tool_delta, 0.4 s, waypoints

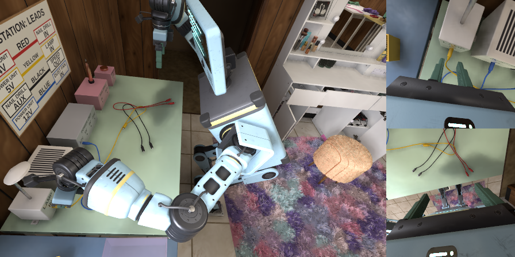R -80 403 775, 0 100 0, 0 0 100, 110. L -322 652 268, -40 92 -4, -12 0 99, 30. Base. Camera 729, 10 72 69, 99 -14 0

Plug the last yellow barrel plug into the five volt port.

R500500500 L454634464520501455500 B500500500
